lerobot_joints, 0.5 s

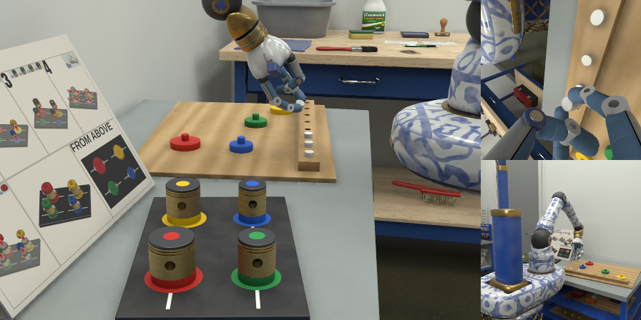R joints -16 41 -13 96 -5 82 21, 407 -6 122, -58 -26 -77, 80 -34 -49, 27, tips 0 29 102, 15 10 147, -14 9 148. Torso joints 579. Base. Camera 314 1125 399, 18 -92 -34, -98 -19 0
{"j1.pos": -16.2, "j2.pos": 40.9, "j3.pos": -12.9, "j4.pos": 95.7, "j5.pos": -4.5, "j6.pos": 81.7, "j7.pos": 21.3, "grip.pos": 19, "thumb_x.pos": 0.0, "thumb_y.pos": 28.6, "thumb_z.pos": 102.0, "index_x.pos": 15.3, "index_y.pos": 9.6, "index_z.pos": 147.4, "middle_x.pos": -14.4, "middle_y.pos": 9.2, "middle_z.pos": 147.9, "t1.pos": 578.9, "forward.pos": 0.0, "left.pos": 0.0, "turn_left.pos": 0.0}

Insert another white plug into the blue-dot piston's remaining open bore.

{"j1.pos": -36.3, "j2.pos": 37.9, "j3.pos": -17.5, "j4.pos": 96.8, "j5.pos": -1.2, "j6.pos": 75.3, "j7.pos": 56.4, "grip.pos": 8, "thumb_x.pos": 0.0, "thumb_y.pos": 28.7, "thumb_z.pos": 101.9, "index_x.pos": 10.2, "index_y.pos": 9.2, "index_z.pos": 145.7, "middle_x.pos": -9.2, "middle_y.pos": 8.9, "middle_z.pos": 146.1, "t1.pos": 579.3, "forward.pos": 0.0, "left.pos": 0.1, "turn_left.pos": 0.0}
